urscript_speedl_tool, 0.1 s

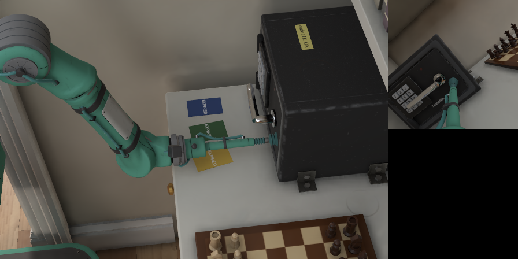R 134 1119 895, 99 0 10, 9 50 -86, 0. Camera 2021, -3 77 64, 100 5 0

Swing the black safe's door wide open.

speedl(in_tool([0.000, 0.000, 0.000, 0.00, 0.00, 0.00]), a=5)
rq_move(255)
